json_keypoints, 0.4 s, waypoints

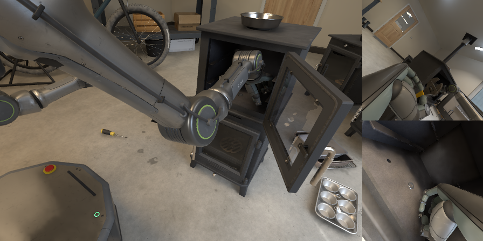R 813 -438 511, 15 -38 -91, 97 23 7, 0, tips 13 43 129, 29 64 130, 7 53 90, -11 48 81, -25 48 72. L 581 -13 599, 0 -100 0, -98 0 -18, 4, tips 20 -39 129, 22 -68 130, 8 -53 74, -12 -52 66, -26 -50 60. Camera 56 -580 921, 66 46 -59, 59 -81 3
{"right": {"points": [794.5, -391.9, 620.1, 802.8, -440.2, 510.1, 822.3, -435.7, 511.4], "thumb": [13.0, 43.3, 128.6], "index": [29.5, 64.3, 129.8], "middle": [7.4, 52.6, 90.1], "ring": [-11.4, 48.4, 81.0], "little": [-25.2, 48.1, 72.1]}, "left": {"points": [580.9, 107.0, 598.9, 569.2, -13.0, 596.5, 592.9, -13.0, 600.8], "thumb": [20.4, -38.5, 128.6], "index": [21.7, -67.5, 130.5], "middle": [7.7, -53.3, 74.5], "ring": [-11.8, -51.7, 66.4], "little": [-26.2, -49.6, 60.3]}}

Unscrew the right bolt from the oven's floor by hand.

{"right": {"points": [794.7, -393.4, 617.9, 799.7, -442.0, 507.5, 825.6, -436.3, 509.3], "thumb": [16.6, 37.5, 127.8], "index": [25.8, 72.7, 129.5], "middle": [7.4, 52.6, 89.3], "ring": [-11.4, 48.5, 81.1], "little": [-24.9, 48.1, 71.2]}, "left": {"points": [581.3, 106.3, 599.3, 571.5, -13.6, 597.0, 591.2, -13.7, 600.4], "thumb": [23.9, -62.6, 114.5], "index": [27.6, -43.7, 112.0], "middle": [7.7, -52.5, 75.2], "ring": [-12.1, -51.2, 66.9], "little": [-25.3, -48.8, 61.1]}}
